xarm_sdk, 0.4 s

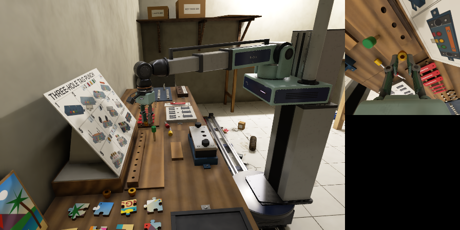R 735 228 83, 0 0 -100, 83 -55 0, 21. Base. Camera 648 1079 443, -3 -93 -37, -100 5 -3
arm.set_servo_cartesian([734.7, 228.1, 82.7, 179.9, -0.1, 56.4])
arm.set_gripper_position(188)
base.move(0.0, 0.0, 0.0)

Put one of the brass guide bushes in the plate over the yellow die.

arm.set_servo_cartesian([621.1, 301.0, 116.3, 179.7, -0.1, 58.0])
arm.set_gripper_position(111)
base.move(0.0, 0.2, 0.0)
